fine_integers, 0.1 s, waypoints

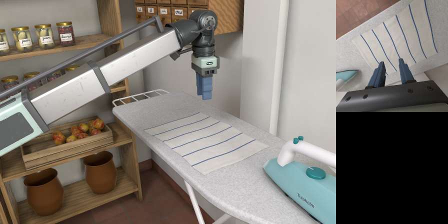R 870 -61 1051, 0 0 -100, 27 96 0, 36. Camera 351 -771 1371, 44 81 -40, 87 -50 -6
87030,-6053,105098,4203,31094,-52,3604

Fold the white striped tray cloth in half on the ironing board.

83544,-472,102036,5912,30893,-24,3704
